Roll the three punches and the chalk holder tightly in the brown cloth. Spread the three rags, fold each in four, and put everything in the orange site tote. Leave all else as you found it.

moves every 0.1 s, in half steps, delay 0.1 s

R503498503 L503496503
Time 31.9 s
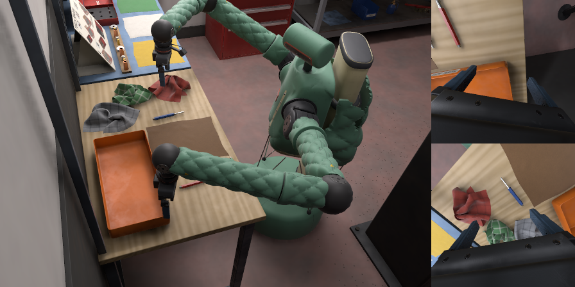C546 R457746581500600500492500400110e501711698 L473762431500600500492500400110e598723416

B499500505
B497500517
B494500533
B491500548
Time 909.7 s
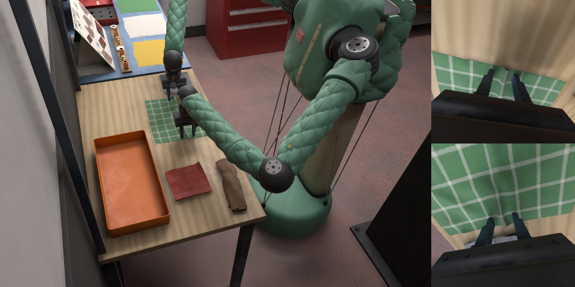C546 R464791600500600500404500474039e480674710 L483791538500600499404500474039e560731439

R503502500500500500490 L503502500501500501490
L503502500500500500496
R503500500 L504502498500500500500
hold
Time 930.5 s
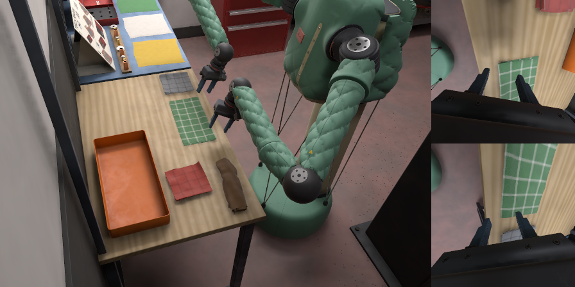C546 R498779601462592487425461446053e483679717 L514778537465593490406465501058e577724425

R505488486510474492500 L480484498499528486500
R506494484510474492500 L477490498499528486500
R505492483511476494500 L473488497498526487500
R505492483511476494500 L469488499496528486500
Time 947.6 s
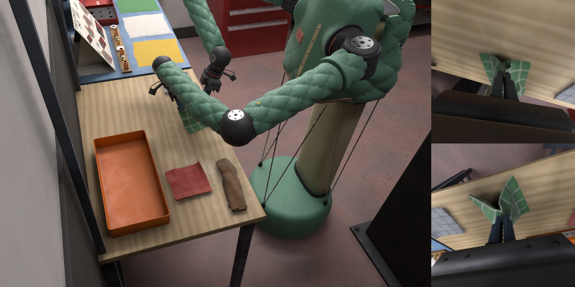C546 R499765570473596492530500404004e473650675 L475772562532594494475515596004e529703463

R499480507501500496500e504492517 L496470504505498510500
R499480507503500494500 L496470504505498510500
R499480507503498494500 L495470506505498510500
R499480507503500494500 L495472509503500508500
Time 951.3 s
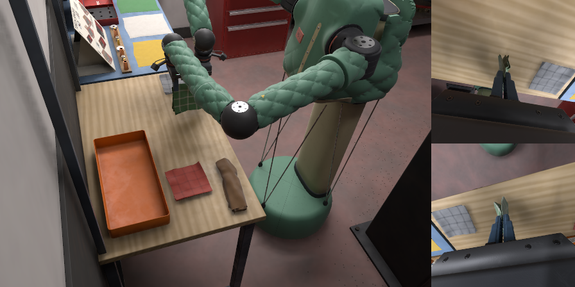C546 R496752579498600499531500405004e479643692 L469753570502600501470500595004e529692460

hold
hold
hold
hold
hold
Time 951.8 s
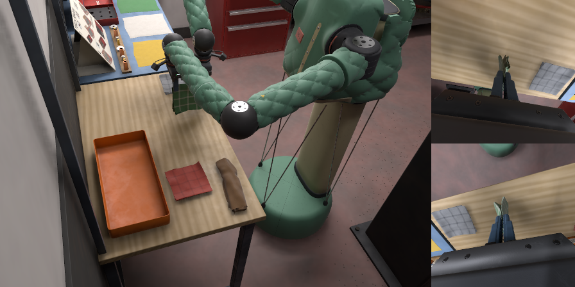C546 R496753579498600499531500405004e479643691 L469753570502600500469500595004e529692460

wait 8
R503500497 L503498497
R505504494 L505502494
R508510488503502503500 L508508488503500500500
R508512483 L508514483504500501500
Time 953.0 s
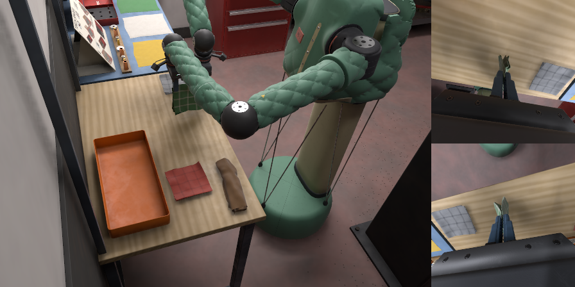C546 R496753579498600499531500405004e479643691 L469754570502600500469500595004e530692460

R507514480506500503500 L509514478506500503500
R509516478 L510514477504500501500
R510514477506500503500 L510514480504500501500
R510512477e489506450 L510512480506500503500
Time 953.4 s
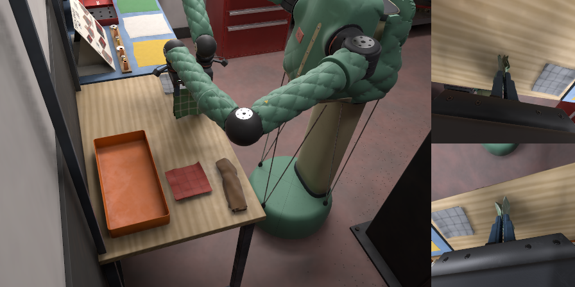C546 R497757575497600503530504405004e476644683 L470757566501600504469497595004e533695455

R511510475506500503500 L510508477506500503500
R510508474506500503500 L510506474507500501500
R511508472506500503500 L511508472507500501500
R511508472506500503500 L511508472506500503500
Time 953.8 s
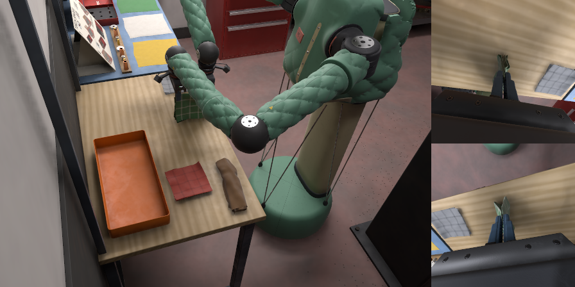C546 R499759570495600507530508405004e475643673 L472760561500600508469493595004e538698450

R510508474506502503500 L510508474506500503500
R510508477506502503500 L510508477506500503500e520510481
R510510477506500503500 L509510478506500503500
R509512478506500503500 L509510478506500503500
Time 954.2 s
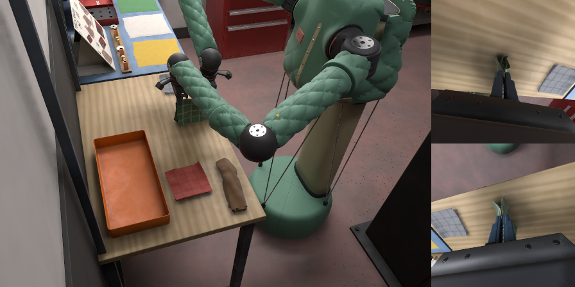C546 R501762564494599511529512405004e473644663 L473762556498599512470488595004e543700444

R510514480506500503500 L509512481507500501500
R509516481506500503500 L509516481507500501500
R509516481506500503500 L508518483507500501500
R508516483506500503500e497514452 L507516480506498503500
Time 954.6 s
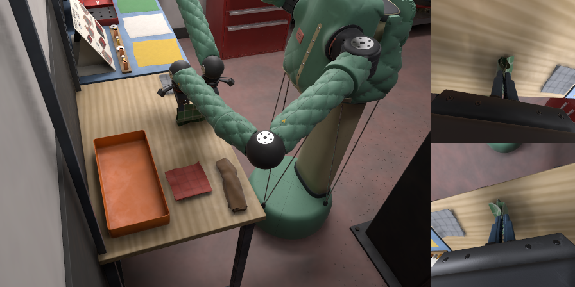C546 R502765560492599515529517406004e473646654 L475765551497599517470483594004e549703440

R509518481506500503500e499514448 L508516483506498503500
R509518481506500503500 L509518484507500504500
R508518483506500503500 L508518483507500501500
R509518484507500501500 L508518483507500501500
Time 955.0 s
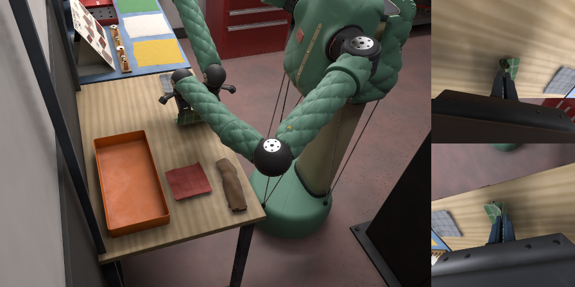C546 R503769555491598520529522407004e473647644 L476770547496598521470479593004e554706435

R506518484509502502500 L506516484507500501500
R508518483507502504500 L509518484507500504500
R508516483507500504500 L508516485507500504500
R509518484506500503500 L508518485509500502500
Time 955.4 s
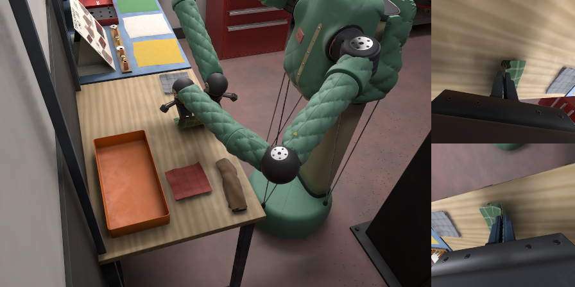C546 R505773551489596525528527408004e473650635 L477774543495596526470473592004e560709432

R508518485506500503500 L508518485509500502500
R506518484507500504500 L506518484507500504500
R506518484507500504500 L506516484507500504500
R509518484509500502500 L506516484507498501500
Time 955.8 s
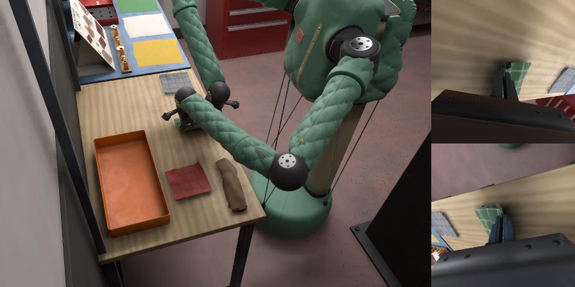C546 R506778547487595530527532409004e474653626 L479778539493595532471468590004e566713428

R506518484507500501500 L508516483507498501500
R508516483507500504500 L508516483509500502500
R508514483507500504500 L509514484507500504500
R509514481507500504500 L508512483507500504500
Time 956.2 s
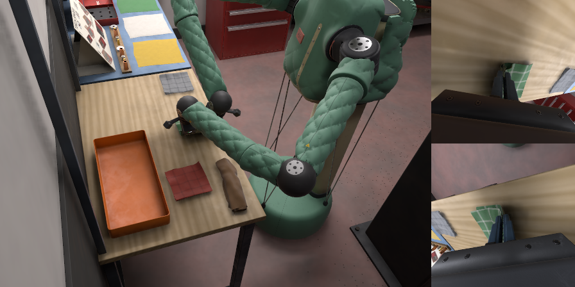C546 R507782543486592535527538412004e475656617 L480782535491592537470462588004e572716425

R509514481507500504500 L509512481509500502500e523508489
R509512481507500504500 L509512481509500502500
R510512480509500502500e513524453 L507512480509500502500
R509512478509502502500e513520455 L509512481509500502500
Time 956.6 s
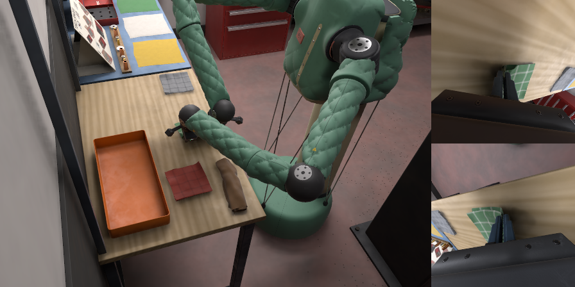C546 R509785539483590540526544414004e477659609 L481785531489590542471456585004e578717422

R509510481506502503500 L509510481507500501500
R508508483506500503500 L508506483506500503500
R506506487 L505504488
R504502493504500501500 L504502493503500503500
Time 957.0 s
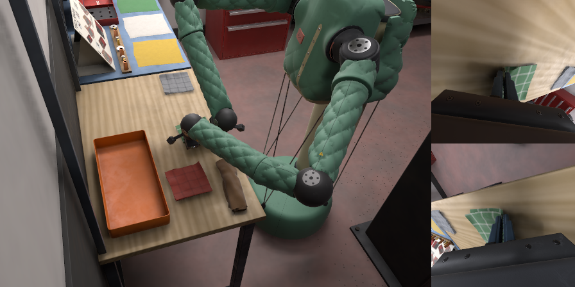C546 R510788534482587545525549416004e480662600 L483788526488587547472452583004e584719420

hold
hold
hold
hold
R501498501
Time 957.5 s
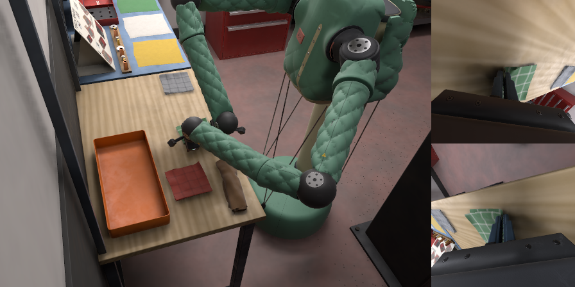C546 R511789533482586547525550417004e481663598 L483788525487587548472450582004e586719419

hold
R500500503
hold
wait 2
R503496503499500501500 L501498501500500497500
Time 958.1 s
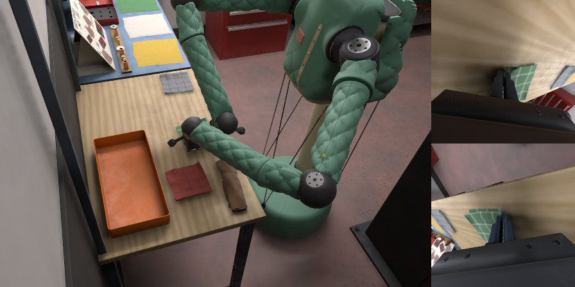C546 R510789533482586547525550417004e481663598 L483788525487587549472450582004e586719419

R501494501499498501500 L501496501
R501492501497496503500 L503494503498502496500
R501492501496496502500 L504492501498504496500
R501492501496496502500 L501492501498506496500
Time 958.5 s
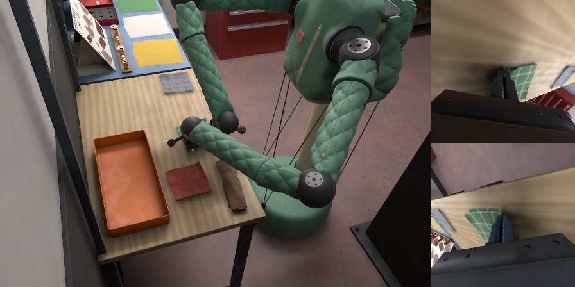C546 R511788533480587545525549417004e481662598 L483788525490587548472451582004e585719419

L501494501
hold
R501496501
hold
hold
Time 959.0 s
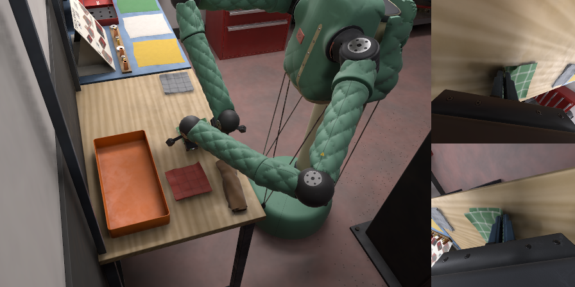C546 R511788533479587544526548417004e481661599 L483788524492587548473452583004e584718420

hold
hold
L502496504
R502496504 L500496506
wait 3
R501498501500500500518
hold
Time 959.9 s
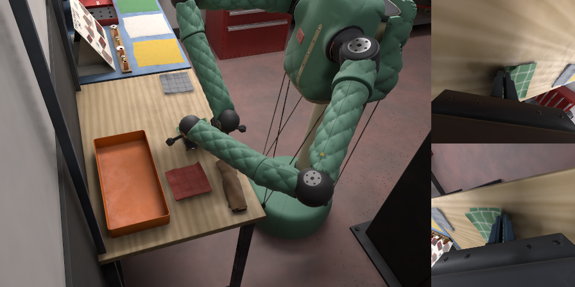C546 R511788533479587544526548417004e481661599 L483787525492587548473452583004e584719420

hold
hold
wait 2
R499498501499498501500
R496498502499498504500
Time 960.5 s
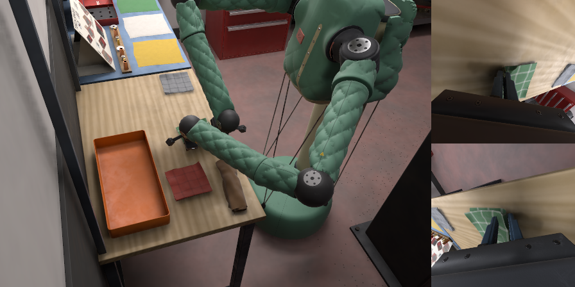C546 R511788533479587544526548417022e481661599 L483788525492587548473452583004e584719420

R493496499499496507500 L503496503500502497500
R486496495496494510500 L504496501501504496500
R481496494495492512500 L504496501503504494500
R478498494495492514500 L503496503504504493500
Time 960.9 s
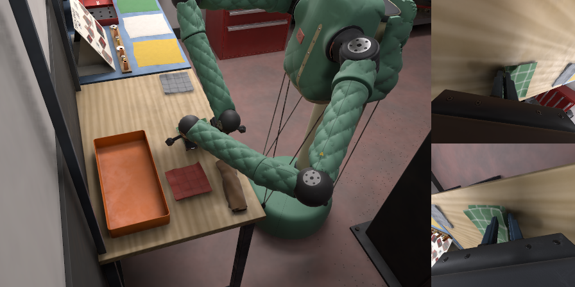C546 R509788532474587542527548417022e482659598 L484787525494587548473452583004e584718420

R477498493496492513500 L503496503503504494500
R477496493496492513500 L503496503503504494500
R477496496496494510500 L503496503503504494500
R478496494496494510500 L503496503501504493500
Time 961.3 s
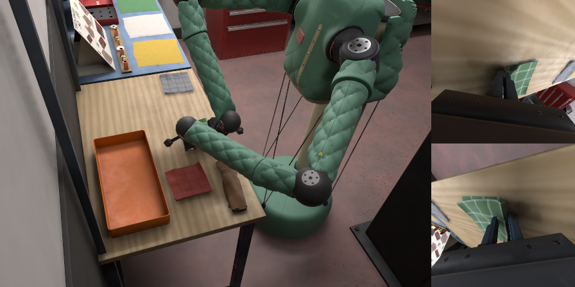C546 R504788530464585538527549417022e484657595 L484787525499586550473451583004e583719421

R477496496496494510500 L503496503
R481496497498496509500 L503496503501502496500
R486496498497496506500
R489498498499498504500 L501496501500502497500
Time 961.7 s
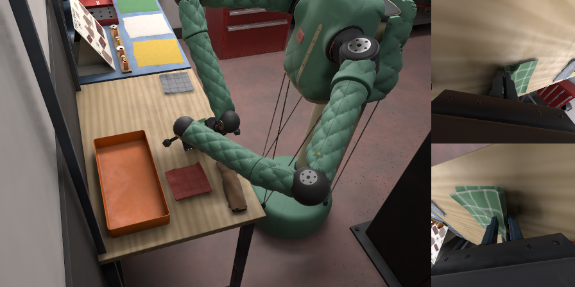C546 R499787529457583535527549417022e484655594 L484787525504586551473452583004e581719421

hold
R499498501499500501500
R500496503
hold
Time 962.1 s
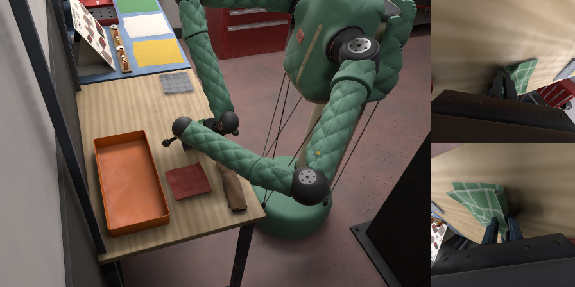C546 R497788528455583534527549417022e485655594 L484787525505586551473452583004e581719422

hold
hold
R501498501500500500490
R501498501500500500490
R502498504500500500490
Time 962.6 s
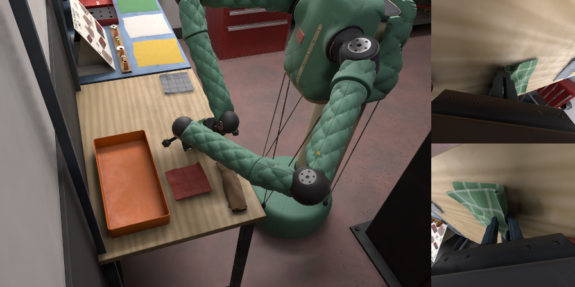C546 R497787528455583534527549417021e485655594 L484787525505586551473452584004e581719422

R502496504500500500494
R500496503500500500494
R501496501500500500494
hold
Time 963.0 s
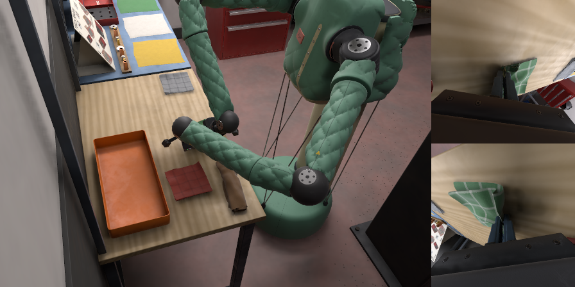C546 R497787528455583534527549417005e485655594 L484787525505586551473452584004e581719422

hold
hold
R501498501499500501490
Re502506491
hold
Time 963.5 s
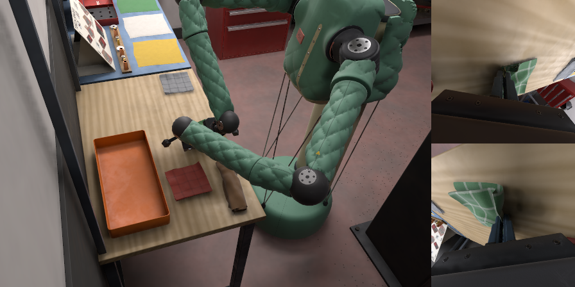C546 R497787528455582534526549417004e485655594 L484787525505586551473452584004e581719422

hold
hold
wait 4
L503498503500500500510
hold
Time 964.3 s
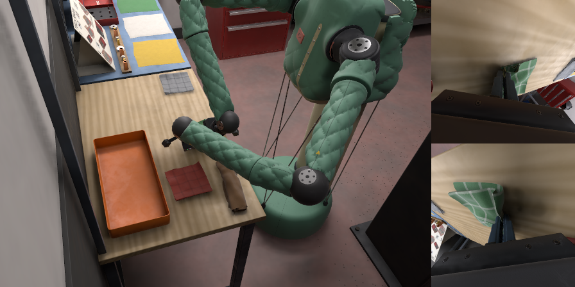C546 R497787528455582534526549417004e485654593 L484787525505586551473452584004e581719422

hold
L500496503
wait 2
L501496501
L501494501
L500490497
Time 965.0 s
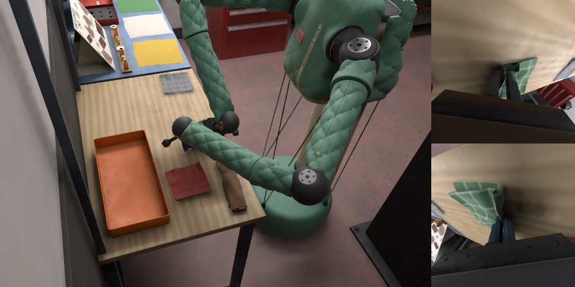C546 R497787528454582534526549417004e485654593 L484787525505586551473452583014e581719422

L497486495
L497480492
L497478492
L497478489
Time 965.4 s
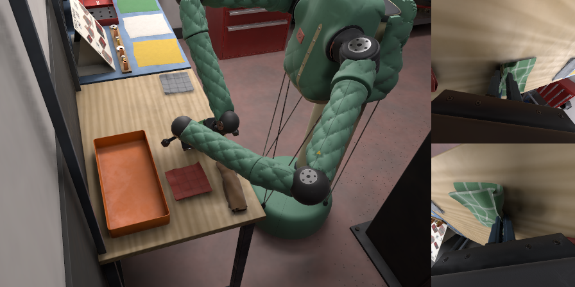C546 R497787528454582534526549417004e485654593 L484785523505586551473452583014e581718421

L495480490
L497482492
L498488496
hold
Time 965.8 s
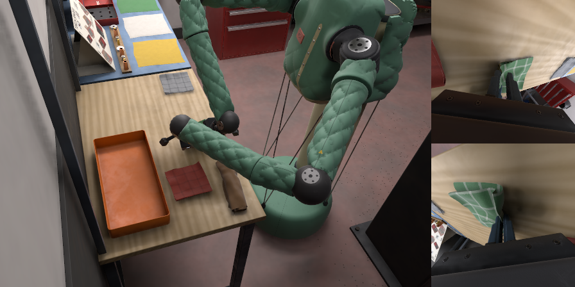C546 R497787528454582534526549417004e485654593 L483781521505586551473452583014e582717420

hold
L502496504
hold
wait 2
R502494504499498499500 L503494497500500500520
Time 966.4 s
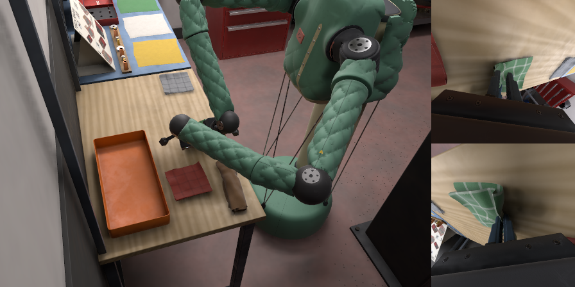C546 R497787528454582534526549417004e485654593 L483781521505586551473452583014e582716420

R500490506496498499500 L501490490497498500500e494490500
R499484507494500497500 L500484482493498499500e497484497
R499478510490500496500 L502478477490498499500
R499474513488500495500 L504476471490496499500
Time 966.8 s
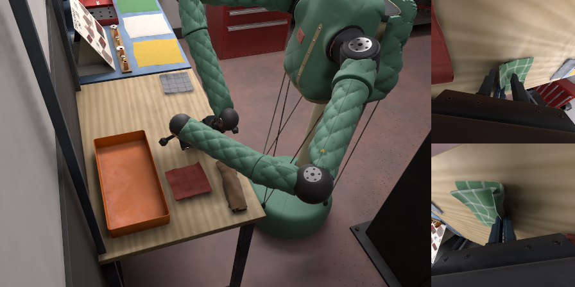C546 R497785529456584531527546415004e484653596 L483779518505587549472454585034e582714420

R498472514487500496500 L504474466489496501500
R501472511487500496500 L504476463487496499500
R498470511487500496500 L504478463487496499500
R498470511488500495500 L504482463487496499500
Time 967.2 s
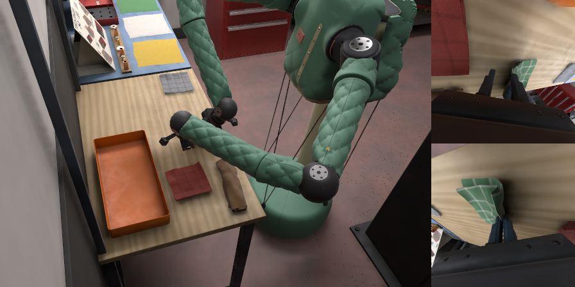C546 R496780531458588523529537412004e481649604 L483774510504591542470461587034e585710417

R496470513488500495500 L504484463489496501500
R498468514488500495500 L506486463489496501500e504484496
R498468514487500496500 L506488463489498501500
R495466514489500498500 L508488461489500501500
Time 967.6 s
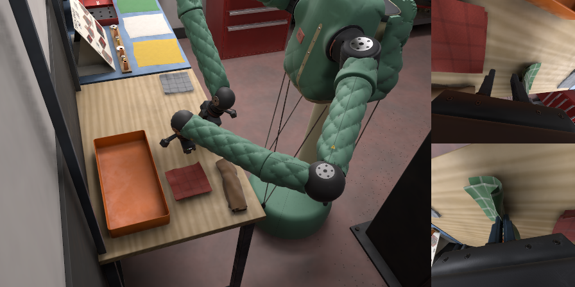C546 R495774533461591515530528409004e479645614 L484772502503594534467469589034e587706415

R495468514490500496500 L509490460489500501500
R492468515493500496500 L508492459489500501500
R492468515491500498500 L508492459490502499500
R488466513491500498500 L509492457490502499500
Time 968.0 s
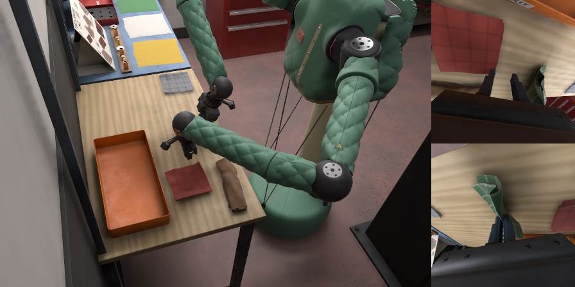C546 R494768536463592509530521407004e478641624 L485770493502596527467475591034e591703413

R488466513491500498500 L509492457489502501500
R488466513491500498500e496490540 L509492457489500501500e508488494
R488466513490500496500e496492540 L509494460490500502500e507488495
R486466512490500496500 L511494461490500502500
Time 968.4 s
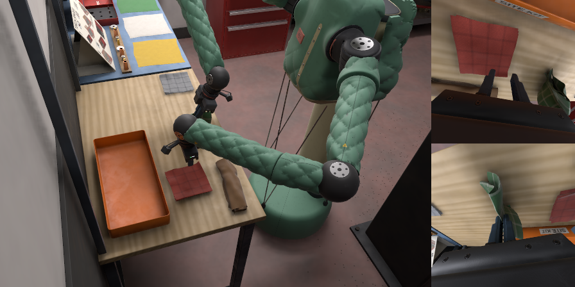C546 R491761538465593503531515406004e477637633 L487769483503598520468482593034e595700412

R485466511491500498500 L509494463489502501500
R485468508491500498500 L509496466489502501500
R485468508491500498500 L508496470492500500500
R483468507 L507498471493500502500
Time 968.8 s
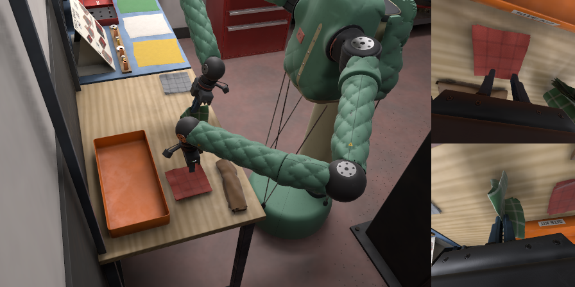C546 R488755540467594497531508405004e477635642 L488769475502599513469488594034e598698410

R481468507496500499500 L508498473494500500500
R479470505 L510500474494500500500
R476470506496500499500 L507500474494500500500
R475470501 L507502477494500500500
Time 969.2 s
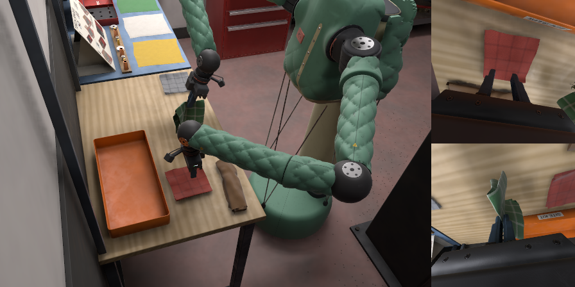C546 R483749541468594495531506405004e477633649 L490770469502600509469492595034e602697409

R472470502496500499500 L506504478494500500500
R470472500e501500511 L506504478494500500500
R467472500496502499500e500500508 L507504480493500502500
R467472498 L507506480
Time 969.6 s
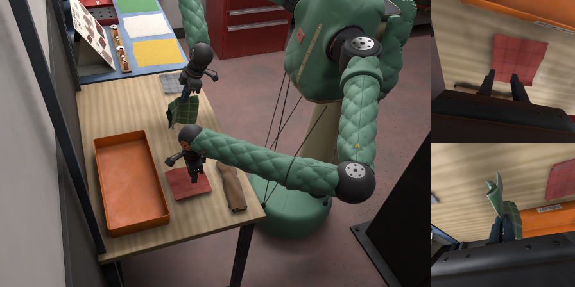C546 R477744540469595493531503405004e478631654 L491771464501600505469495595034e604697408

R467472498497500500500 L507508480496500502500
R467474498497500500500 L506508484494500500500
R467476498497500500500 L505506488494500500500
R474482499497500500500 L504504493
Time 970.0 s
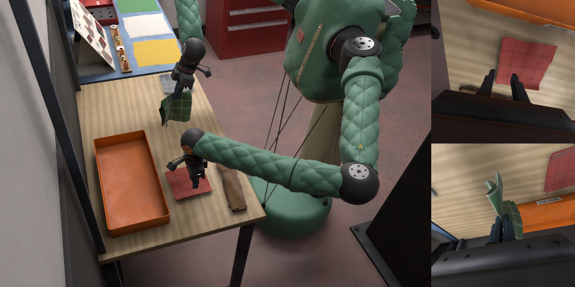C546 R470738539469595491531501405004e478630657 L492773460501600502469499595034e606697408

R487488499 L504502496
R497492500 L503498500499500501500
L501496501
hold
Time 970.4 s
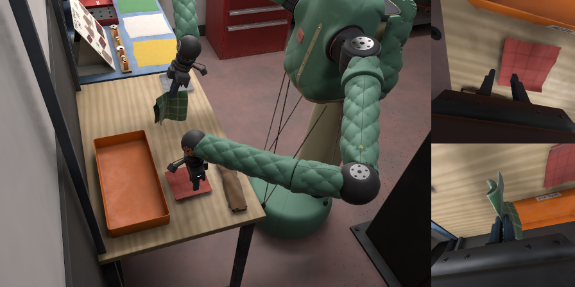C546 R467737538469595490531500405004e478630659 L492774459500600501469499595034e607698408

R500496503
hold
hold
hold
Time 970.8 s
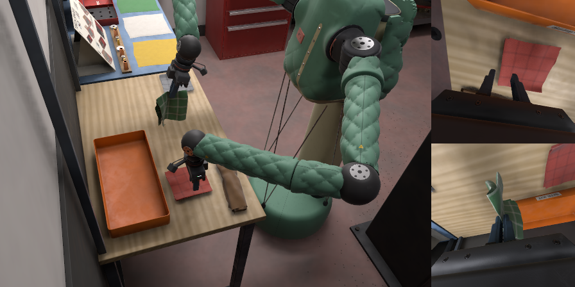C546 R467737538469595490531500405004e478630659 L492774459500600501469499595034e607698408

R503498503
hold
hold
hold
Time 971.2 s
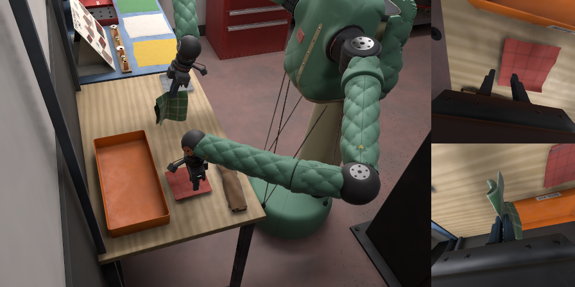C546 R467737538469595490531500405004e478630659 L492774459500600501469499595034e607698408

hold
hold
hold
hold
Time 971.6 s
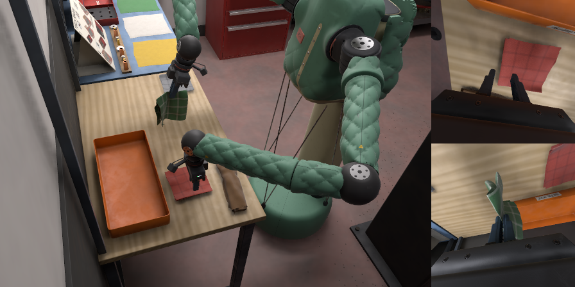C546 R467737538469595490531500405004e478630659 L492774459500600501469499595034e607698408

hold
hold
R499496499
R497496492
R490496481499502499500
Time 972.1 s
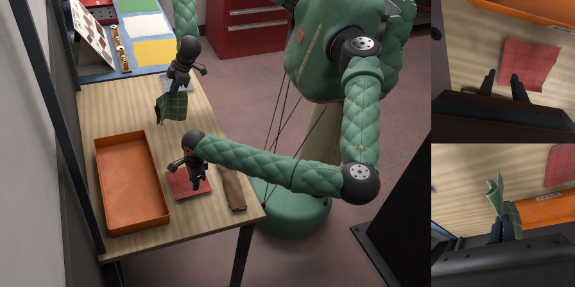C546 R467737538469595490531500405004e478630658 L492774459500600501469499595034e607698408

R486494471
R481494464500502500500
R479494457499502501500
R478494456499504501500e496516445
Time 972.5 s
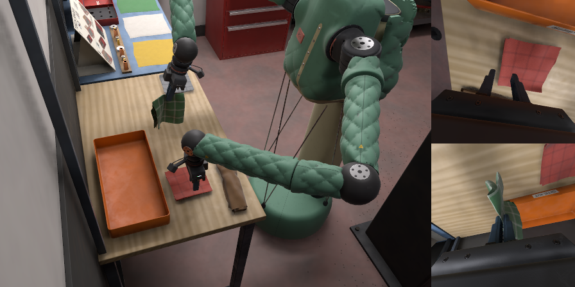C546 R463736532469595491530500405004e478631653 L492774459500600501469499595034e607698408

R478492456e497516446 Le483498504
R479492457500502500500e497518446
R479494460499504499500
R478492459
